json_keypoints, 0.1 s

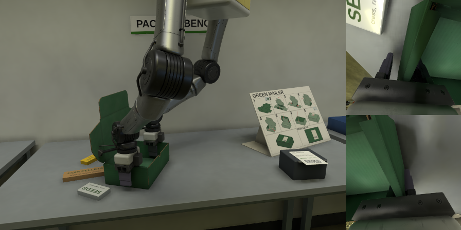R 268 27 831, 0 -1 -100, 20 -98 1, 9. L 220 267 833, 0 0 -100, 20 -98 0, 47. Base. Camera -283 891 1245, 45 -86 -24, -89 -46 -3
{"right": {"points": [267.4, 28.3, 951.0, 264.6, 41.9, 830.9, 270.6, 13.1, 831.1]}, "left": {"points": [219.7, 267.6, 953.3, 226.7, 234.5, 833.4, 213.1, 300.1, 833.2]}, "base": [0.0, 0.0, 0.000]}

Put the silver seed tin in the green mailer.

{"right": {"points": [266.7, 28.9, 948.0, 263.7, 42.2, 828.0, 269.5, 14.3, 828.1]}, "left": {"points": [219.8, 267.4, 991.3, 230.8, 214.9, 871.4, 209.0, 319.6, 871.2]}}
